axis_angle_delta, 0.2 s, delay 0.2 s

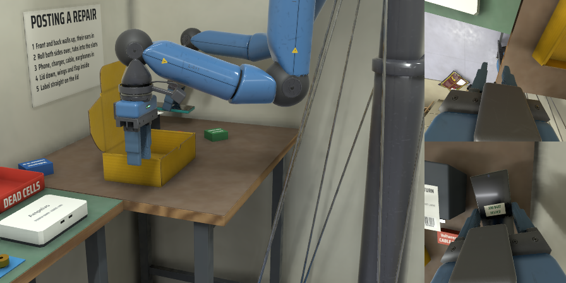R 628 -229 70, 32 9 -94, 20 -98 -2, 72. L 334 395 122, 0 0 -100, 13 -99 0, 35. Base. Camera -300 1314 492, 43 -85 -29, -89 -45 0

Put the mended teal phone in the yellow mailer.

right position: -7.1 6.7 3.3; rotation: -0.03 -0.17 0.98 20.0; gripper: 6.6
left position: -0.1 0.0 0.0; rotation: -0.19 -0.98 0.01 0.1
base: 0.0 0.0 0.0
